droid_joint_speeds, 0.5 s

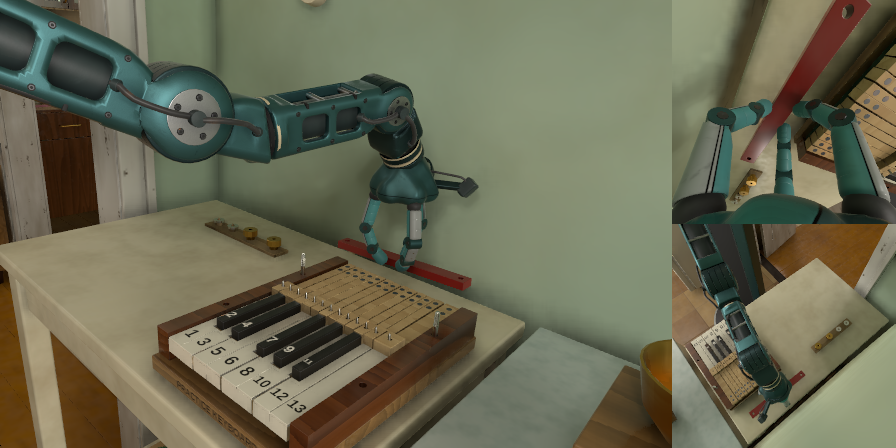R joints -40 59 39 8 -60 167, 562 426 59, 0 -1 -100, -62 -79 0, 28, tips 0 -25 154, 18 10 152, -18 10 154. Torso joints 643. Base. Camera 513 -300 358, -6 94 -33, 99 8 6

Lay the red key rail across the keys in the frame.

[0.11, -0.25, 0.91, 0.10, -0.65, -0.03, 0.91, 0.000, 0.000, 0.000, 0.000, 0.000, 0.000, 0.000, 0.000, 0.000, 0.000, 0.000, 0.000, 0.000]
